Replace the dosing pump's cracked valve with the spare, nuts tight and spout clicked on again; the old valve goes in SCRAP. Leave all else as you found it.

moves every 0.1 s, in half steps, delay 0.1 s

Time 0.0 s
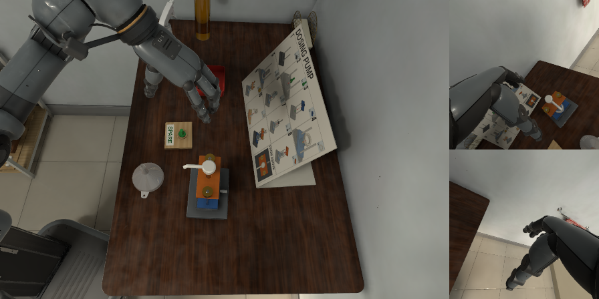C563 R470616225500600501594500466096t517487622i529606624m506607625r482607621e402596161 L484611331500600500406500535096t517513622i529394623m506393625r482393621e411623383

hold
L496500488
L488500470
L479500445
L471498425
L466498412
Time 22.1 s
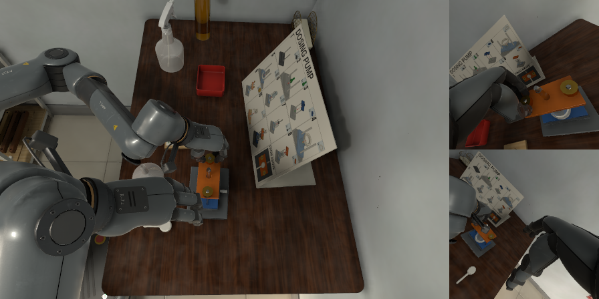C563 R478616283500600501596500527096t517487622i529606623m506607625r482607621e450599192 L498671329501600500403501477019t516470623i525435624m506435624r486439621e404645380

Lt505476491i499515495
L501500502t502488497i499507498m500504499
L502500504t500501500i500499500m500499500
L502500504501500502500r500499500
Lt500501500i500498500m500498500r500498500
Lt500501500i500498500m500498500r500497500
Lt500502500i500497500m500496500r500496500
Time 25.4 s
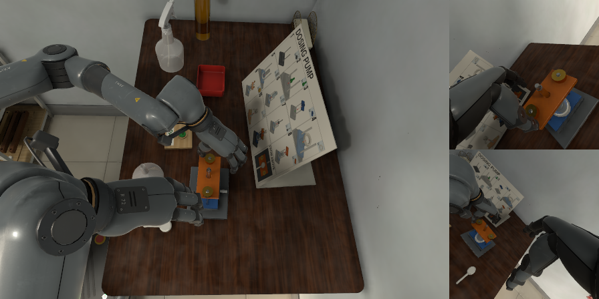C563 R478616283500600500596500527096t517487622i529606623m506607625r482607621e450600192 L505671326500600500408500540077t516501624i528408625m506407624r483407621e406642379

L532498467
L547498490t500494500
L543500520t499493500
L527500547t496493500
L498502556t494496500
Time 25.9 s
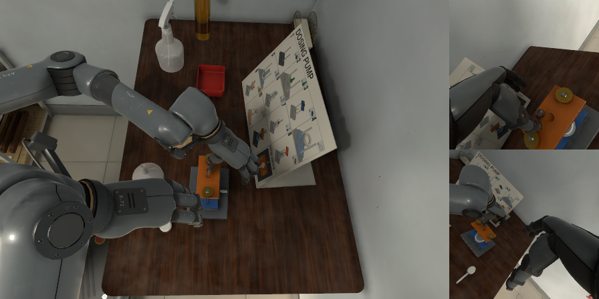C563 R478616283500600501596500527096t517487622i529606623m506607625r482607621e450600192 L513671322500600500408500540073t521497624i528408625m506407624r483407621e412640373

R498500505 L467502545t495501500
L451502519t496506500
L451502485t499510500
L470500462t502510500
R500498496 L498500446t505506500
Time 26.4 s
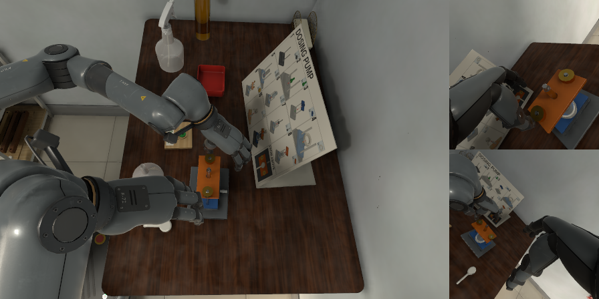C563 R478616284500600500596500528096t517487622i529606623m506607625r482607621e450600193 L505671328501600500408501540074t511498623i528408625m506407624r483407621e405642379

L526500456t505502500
R503500496 L546500480t504497501
R502502499 L547500511t502494501
L533500539t498492501
R500500504 L505500556t494493500
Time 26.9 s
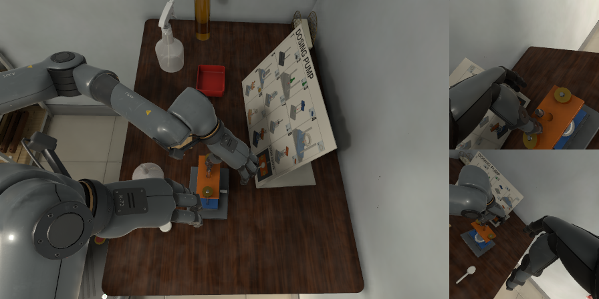C563 R478616283500600501596500527096t517487622i529606623m506607625r482607621e450600192 L513671321500600500408500540078t524502624i528408625m506407624r483407621e413641372

L475502555t492497499
R497498506 L455504531t493504499e462502539
L446504502t495512499
L461502469t500515500
R498500496 L489500447t504510500
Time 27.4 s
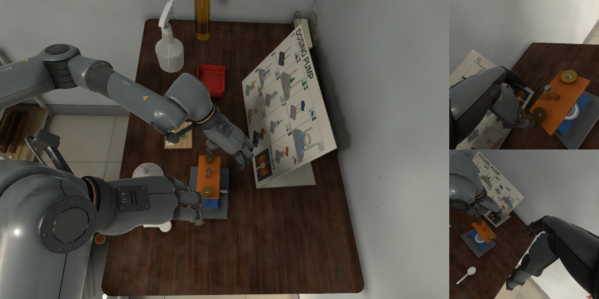C563 R478616284500600500596500527096t517487622i529606623m506607625r482607621e451599193 L506671328501600500408500540072t511496623i528408625m506407624r483407621e405642380

R503502494 L521500450t504505500
R504502495 L544500472t504500500
L547500502t502496501
L537500535t499494501
L512500555t495493501
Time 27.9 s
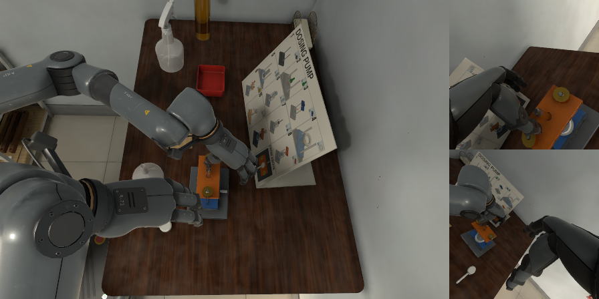C563 R478616283500600501596500527096t517487622i529606623m506607625r482607621e450600192 L513670321500600500408500540079t525503623i528408625m506407624r483407621e412641373

L485502560t492495500
R499500507 L460506540t491502499
R497498506 L447508515t491511499
L454508482t495519499
L476504452t502519499
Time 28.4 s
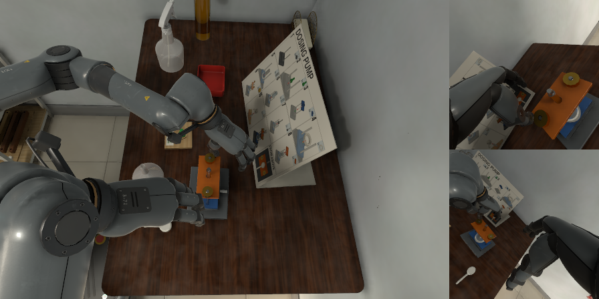C563 R478616284500600500596500527096t517487622i529606623m506607625r482607621e451599193 L507671329500600500408500540067t510491623i528408625m506407624r483407621e405642379

R501500493 L510500447t505510499
R502502492 L539500463t505504499
R503502496 L549500494t504498500e530484472
L544500526t501494501
L519500549t497493501
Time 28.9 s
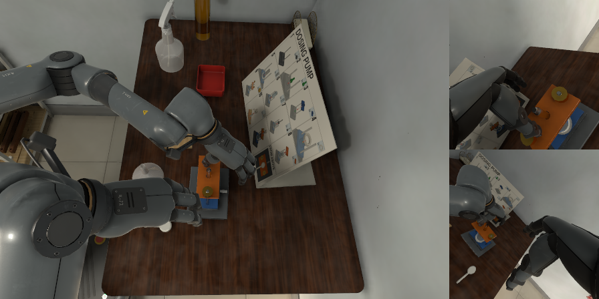C563 R478616283500600501596500527096t517487622i529606623m506607625r482607621e450599192 L512671320500600500408500540084t522508622i528408625m506407624r483407621e412640373

R501500506 L490502562t493493501
L467506552t491499500
R499500510 L449508528t489508499
L450510495t490518499
L466512466t495526499
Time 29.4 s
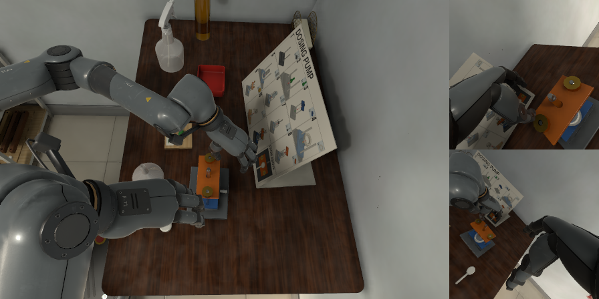C563 R479616284499600501596500527096t517487622i529606623m506607625r482607621e451599192 L508669328501600500408501540055t513479623i528408625m506407624r483407621e406641379

L494510451t502528498
R498498492 L521508450t511524498
L535500468t518514500
R499498489 L538498498t521506502
L520498524t519501502
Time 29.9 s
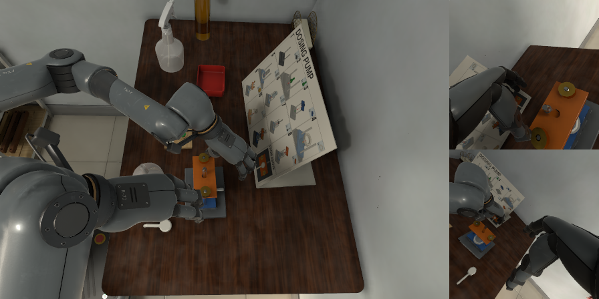C563 R478616284500600500596500528096t517487622i529606623m506607625r482607621e450599192 L512671322500600500409500541085t506509620i528408625m506407624r483407621e412641373

L493498542t515497502
L471500543t503491502
R498500505 L453504523t498493501
R498500505 L451506494t496498500
L465504464
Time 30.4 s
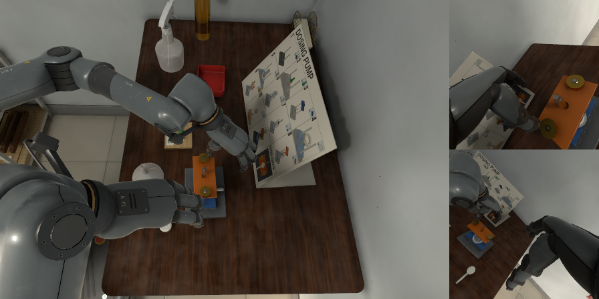C563 R478616283500600501596500527096t517487622i529606623m506607625r482607621e450599192 L508670329501600500409501540070t517494624i528408625m506407624r483407621e406642379

L491504450t503507499e512500489
R497498495 L516502446t510509500e530496472
L532500462t514508501e533494469
R497498490 L538500491t517507501
L527498529t505502500
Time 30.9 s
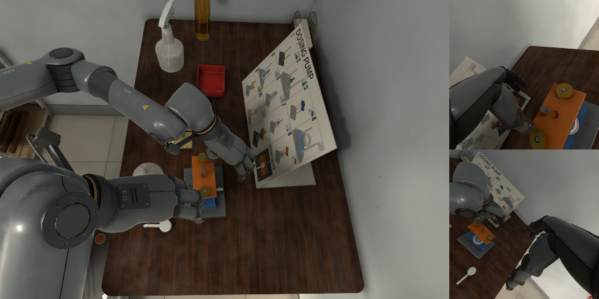C563 R478616283500600500596500527096t517487622i529606623m506607625r482607621e450599192 L511671321500600500409500541076t517501623i528408625m506407624r483407621e412640373

R500500504 L504500550t499498500
L479500545t496497500
R497500504 L456500524t497497500i500501500m500501500r500501500
R497498499 L439498506t498492500i499506500m500507500r501506500
L429498500t499487500i499512500m500512500r501512500
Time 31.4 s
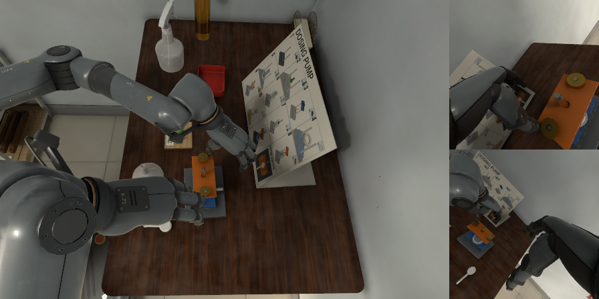C563 R478616284500600501596500527096t517487622i529606623m506607625r482607621e450599192 L506670329501600500408501540070t515496623i528410625m506409624r483409621e405641380

R499500498 L444500494t502488500i499512500m500512500r501512500
L471498493t504496500i500501500m500500501r501506500
Lt503489500i500502500m500499500
Lt502480498i500507500m500501500
Lt503473496i499513499m500506499
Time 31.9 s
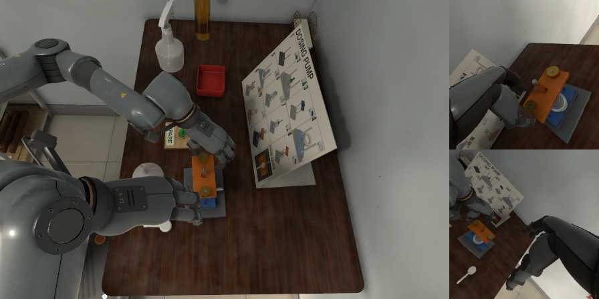C563 R478616283500600501596500527096t517487622i529606623m506607625r482607621e450600192 L498670329500600500408500540052t516487623i527420625m506417625r484419621e399642384

Lt503474495
R502500499 L502500499500500500500t504470493i499513497m500511498r500504500
Lt504471492i499511497m500510498r501510500
Lt504473493i499509498m500510499r501510500
L508498489t506475493i500506499m500507500r501509500
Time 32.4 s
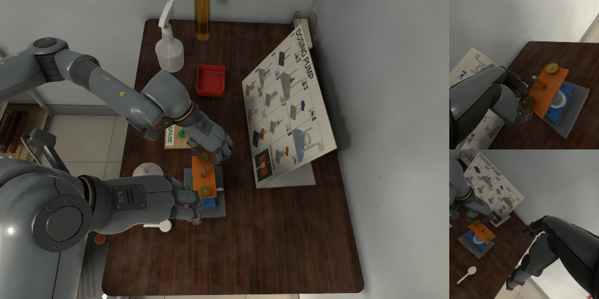C563 R478616284500600500596500528096t517487622i529606623m506607625r482607621e450599192 L497671331500600501408500540020t512471621i525439622m506430622r485427621e398642385

R502500495 Lt507484495i500500501m500501500r500501500
Lt507489496i500498500r499494500
Lt506496498i500498500
Lt505499500
R497498499 Lr500498500
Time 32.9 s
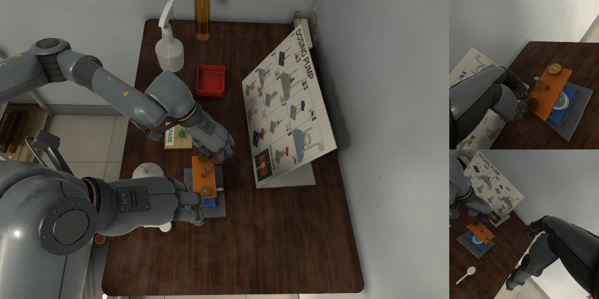C563 R478616283500600500596500527096t517487622i529606623m506607625r482607621e450600192 L499671331500600501408500540005t513457617i525439622m506432622r485424621e399642384

R497498499 L494496489t504509504i501493502m500494501r500495500
Lt502528507i502479504m500484503r499489500
Lt500539506i503471503m500478502r499486500
Lt501542504i502476501m500482501r499489500
R496498500 Lt506539500
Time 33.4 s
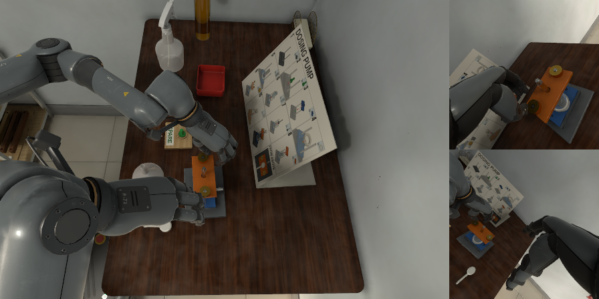C563 R478616283500600500596500527096t517487622i529606623m506607625r482607621e450599192 L499670330501600500409500540048t509479623i527416626m506414625r484412621e399642384

R498500501 L497502499t508521498
Lt505504500r500499500
L504500503500498500500t502495501
L514500513500488500500
L523500522500480500500t499495501
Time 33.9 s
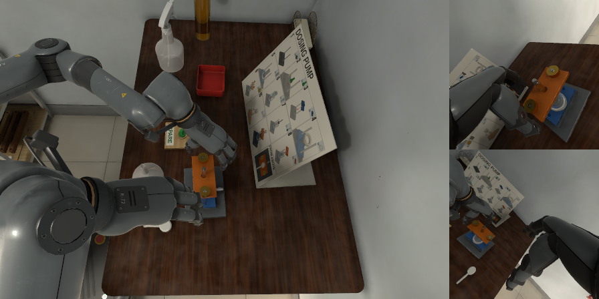C563 R478616284500600501596500527096t517487622i529606623m506607625r482607621e450599192 L498670330500600500408500539078t517502623i528408625m506408625r483408621e400642384

L533500519500486500500
L536500508
L512500493
R501500497 L486500478
L476500463
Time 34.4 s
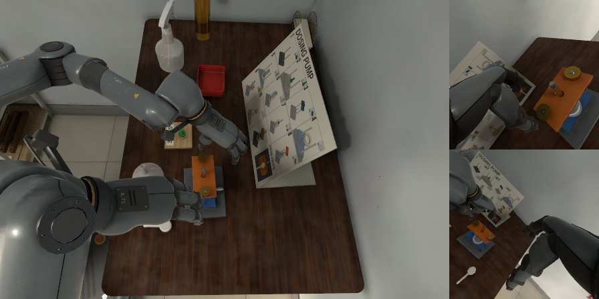C563 R478616284500600500596500527096t517487622i529606623m506607625r482607621e450599192 L503671331500600500405500531075t516499624i528408625m506408625r483408621e402642382

L483498452
L510500451t502499500
L535500460
L547498490t503492501
L547498524t499490501
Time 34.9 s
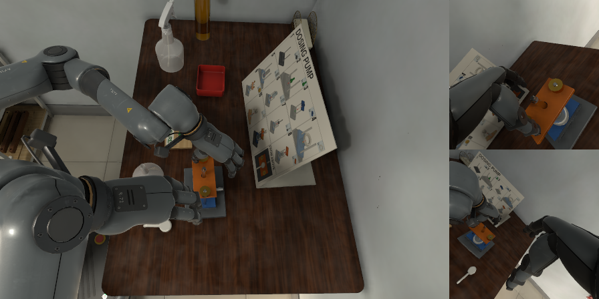C563 R478616283500600501596500527096t517487622i529606623m506607625r482607621e450599192 L505670322500600500405500531081t519505623i528408625m506408625r483408621e408643377

L524500548t496491501
L496502559t492493500
R497498506 L464502542499500498500t494499500
L449500514t495504500
L458500477t499506500
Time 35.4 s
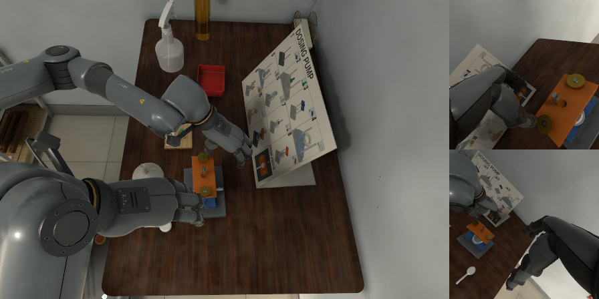C563 R478616284500600500596500527096t517487622i529606623m506607625r482607621e450599192 L505671331500600500405500530068t515492624i528408625m506408625r483408621e403643381

L480500454t501506500e504498498
R503502496 L511502449t503504500
R503502496 L537500459t505500500
L549498489t505494501
L548498522t501490501
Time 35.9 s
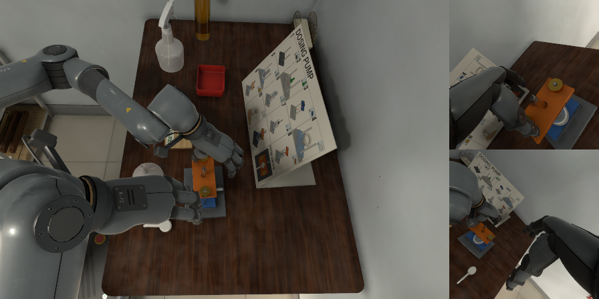C563 R477616284500600501596500527096t517487622i529606623m506607625r482607621e450599192 L505670322500600499405500531082t519506623i528408625m506408625r483408621e408642377

L523502547t497493500
L495502557t495497500
R497498506 L464502542t496501500
L444500514t498498500i500502500m500503500r500502500
L434498495t500491500i499508500m500508500r501508500
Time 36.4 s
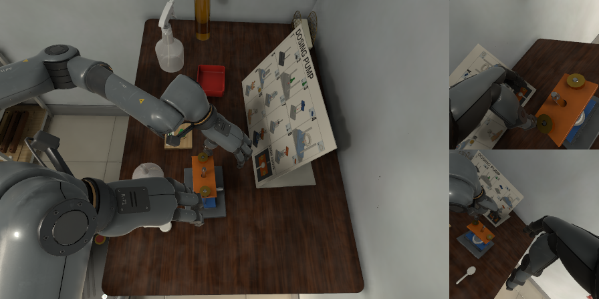C563 R478616284500600500596500527096t517487622i529606623m506607625r482607621e450599193 L505671331500600500405500530070t516494624i528408625m506408625r483408621e402643382

L435498490t501489500i499511500m500512500r501512500
R501500497 L459500492501500502500t501497500i499511500m500512500r501512500
Lt500498500i500504500m500505500r500505500
L500500500t500498500i500505500m500504500r500504500
L502500499
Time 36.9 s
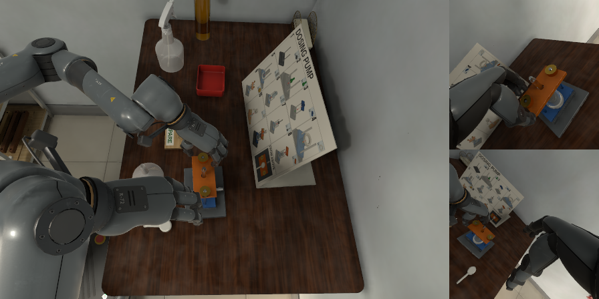C563 R478616284500600501596500527096t517487622i529606623m506607625r482607621e450599192 L494670330500600500405500530049t517486624i527420625m506421625r484420621e396643386

Lt500499500i500502500
Li500501500m500501500
Lt500495500i499506500m500506500r501506500
Lt500489500i499512500m500512500r501512500
Lt500488500i499513500m500512500r501512500
